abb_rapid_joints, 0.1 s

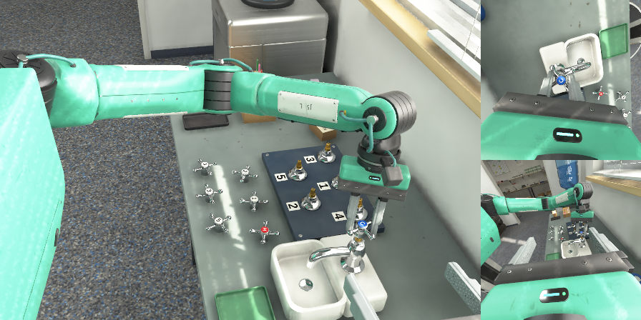R joints 50 36 -28 99 123 -74 134, 576 -112 359, -12 98 -17, 99 11 -4, 110. L joints 68 33 -60 88 -95 98 -57, 634 153 157, -10 -26 -96, -95 30 2, 29. Torso joints 626. Camera 369 -425 799, 6 77 -64, 100 -7 1
T_ROB_R: MoveAbsJ [50.5,36.1,-28.0,99.3,123.0,-73.6,134.0], vmax, fine, tool0;
T_ROB_R: g_MoveTo 110.0;
T_ROB_L: MoveAbsJ [67.8,33.4,-59.9,87.9,-95.2,98.3,-57.4], vmax, fine, tool0;
T_ROB_L: g_MoveTo 29.4;
Set_torso [626.1];

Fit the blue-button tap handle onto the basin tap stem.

T_ROB_R: MoveAbsJ [50.5,36.1,-28.0,99.2,123.0,-73.6,134.0], vmax, fine, tool0;
T_ROB_L: MoveAbsJ [67.4,33.4,-60.1,87.8,-95.5,97.9,-57.6], vmax, fine, tool0;
T_ROB_L: g_MoveTo 19.8;
